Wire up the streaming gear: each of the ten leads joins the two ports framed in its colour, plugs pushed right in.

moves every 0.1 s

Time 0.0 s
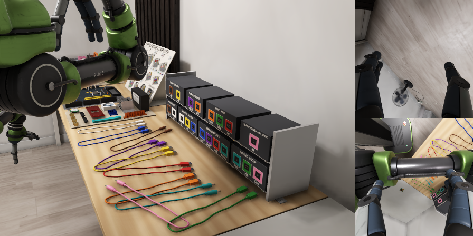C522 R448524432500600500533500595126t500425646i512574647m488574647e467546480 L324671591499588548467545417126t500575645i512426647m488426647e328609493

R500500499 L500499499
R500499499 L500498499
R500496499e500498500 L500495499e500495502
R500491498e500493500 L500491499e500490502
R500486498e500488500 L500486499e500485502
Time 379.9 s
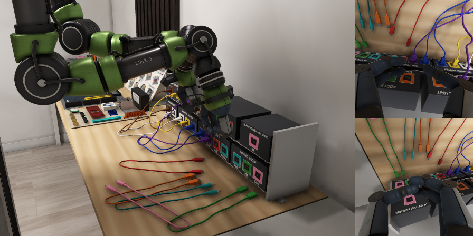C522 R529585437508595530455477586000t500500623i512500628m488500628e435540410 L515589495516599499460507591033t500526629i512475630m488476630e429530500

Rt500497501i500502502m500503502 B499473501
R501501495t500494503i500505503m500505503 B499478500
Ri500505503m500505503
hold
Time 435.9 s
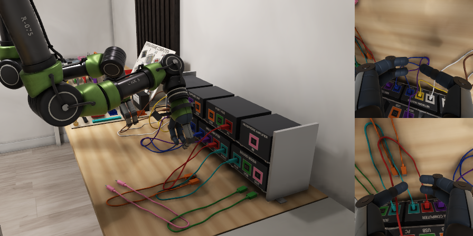C522 R508609469506600503461500592021t500480629i512519631m488518631e432559428 L464607508529595486463524590020t500519629i512482631m488482631e370561515

hold
hold
R500498499 L499499500
R500494499e501494500 L499494500e500495500
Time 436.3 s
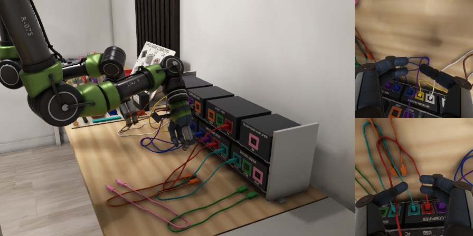C522 R508609469506600503461500592021t500480629i512519631m488518631e432559428 L464607508529595486464524590020t500519629i512482631m488482631e370561515

R500486500e501486500 L499486500e500486500
R499477500e500478500 L499478500e501478500
R499474500e500474500 L499474499e501474500
R499476499e500476500 L499477499e501476500
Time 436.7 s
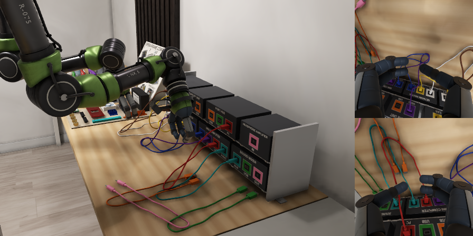C522 R508603469506600503461500592021t500480629i512519631m488518631e432553428 L463601508529595486463524590020t500519629i512482631m488482631e369555515

R499484500e500484500 L499484499e501484500
L499493500
R499498500
hold
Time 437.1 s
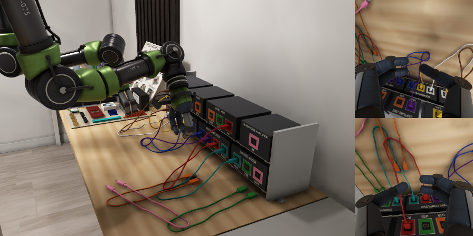C522 R508600469506600503461500592021t500480629i512519631m488518631e432549428 L463597508529595486464524590020t500519629i512482631m488482631e369551515

hold
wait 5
R499500500
R498504499
R496510498
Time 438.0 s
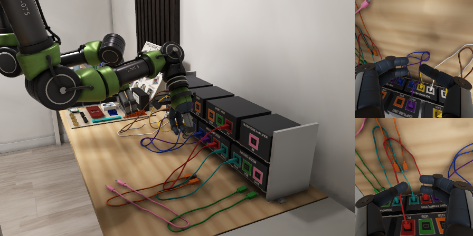C522 R508600469506600503461500592021t500480629i512519631m488518631e432549428 L463597508529595486464524590020t500519629i512482631m488482631e369551515

R494518497
R493524497500499500500
R492529496
R491532496
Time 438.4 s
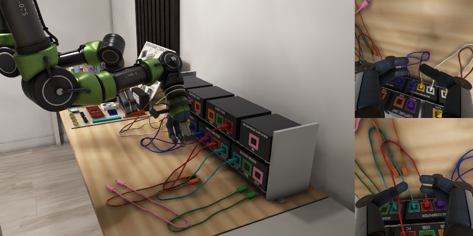C522 R506608468506600503460500592021t500480629i512519631m488518631e430550426 L463597508529595486464524590020t500519629i512482631m488482631e369551515

R492533497500499500500
R494534497
R496533496500498501500
R498531493
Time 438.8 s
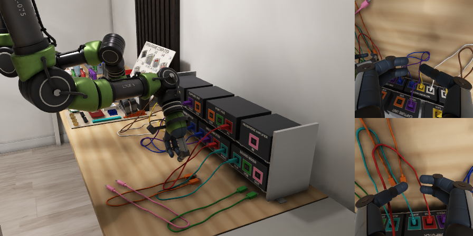C522 R504618467506600502460500592021t500480629i512519631m488518631e429550426 L463597508529595486464524590020t500519629i512482631m488482631e369551515

R503523485
R507516478
R509516479
R509519486
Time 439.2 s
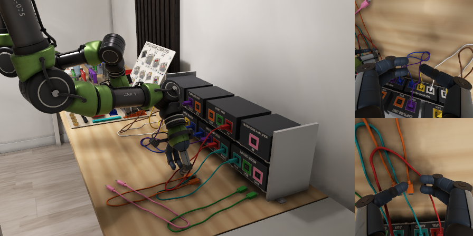C522 R506627461505600503459500591021t500480629i512519631m488518631e430550425 L463597508529595486464524590020t500519629i512482631m488482631e369551515

R511517495
R513510502
R513503505
R510501505
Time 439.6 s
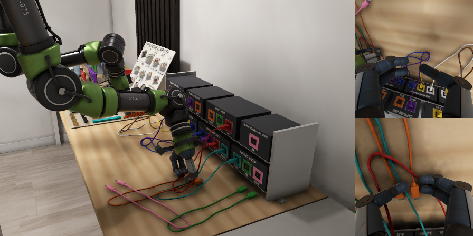C522 R510631460505600503459500591021t500480629i512518630m488518631e434549427 L463597508529595486464524590020t500519629i512482631m488482631e369551515

R506502503
R502504501499500500500
R500504500
hold
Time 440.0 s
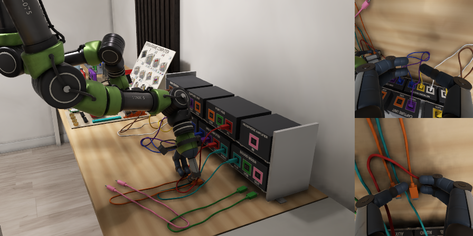C522 R512632461505600502459500591020t500481629i512518629m488518631e436548428 L463597508529595486464524590020t500519629i512482631m488482631e369551515

Ri500501502
hold
Ri500501503
hold
R499502500t500499501i500502503
R498499499i500502504
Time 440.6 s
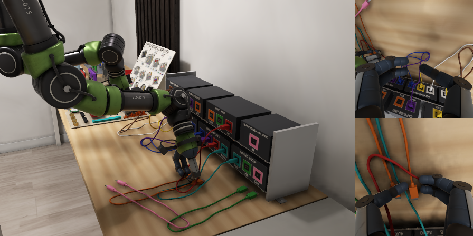C522 R512632461505600502459500591021t500480629i512518629m488518631e436548428 L463597508529595486464524590020t500519629i512482631m488482631e370551515

R500498500
R506498503t500500501
R508500505i500503503
R507503504
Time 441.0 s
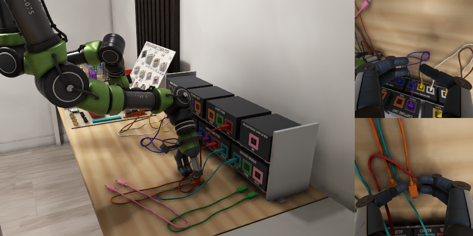C522 R513631462505600502459500591021t500480630i512518631m488518631e437548429 L463597508529595486464524590020t500519629i512482631m488482631e369551515

R502504502t500500499i500503502
hold
Rt500500499
Ri500504503
Ri500505503
